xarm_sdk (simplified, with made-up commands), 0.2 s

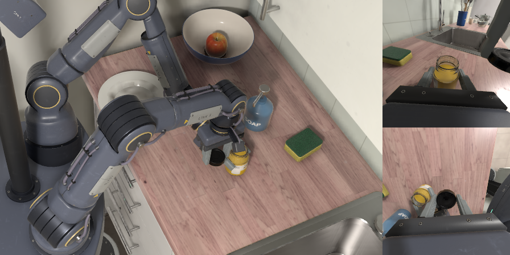R 469 -56 124, 0 0 -100, -96 -28 1, 50. L 549 -21 48, 58 -75 -33, -79 -61 0, 59. Camera 98 -969 1445, 19 60 -78, 98 -20 9
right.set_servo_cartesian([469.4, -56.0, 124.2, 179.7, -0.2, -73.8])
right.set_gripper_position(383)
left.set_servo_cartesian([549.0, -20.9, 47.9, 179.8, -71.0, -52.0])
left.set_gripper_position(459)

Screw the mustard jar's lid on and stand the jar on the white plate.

right.set_servo_cartesian([501.7, -41.1, 134.5, 179.8, 0.3, -53.3])
right.set_gripper_position(308)
left.set_servo_cartesian([549.1, -20.8, 47.2, 179.6, -71.0, -51.8])
left.set_gripper_position(382)
